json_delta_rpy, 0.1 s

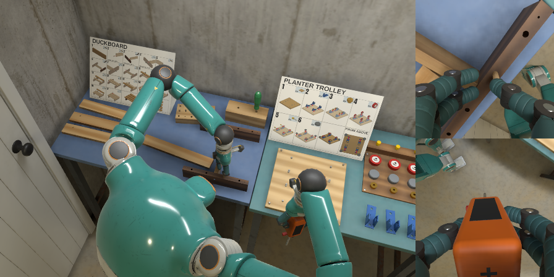R 266 -300 370, -2 0 -100, 89 -46 -2, 35, tips 0 -25 144, 12 27 146, -12 28 146. L 364 94 99, 1 -1 -100, -47 -88 0, 11, tips 0 14 145, 12 -15 146, -12 -14 146. Base. Camera -256 -487 1483, 40 43 -81, 73 -69 -1

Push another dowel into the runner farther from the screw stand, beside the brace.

{"right": {"grip": 0.16}, "left": {"position": {"x": -0.3, "y": -0.2, "z": -5.3}, "grip": 0.10, "thumb": {"thumb_x": 0.0, "thumb_y": 1.1, "thumb_z": 0.1}}}
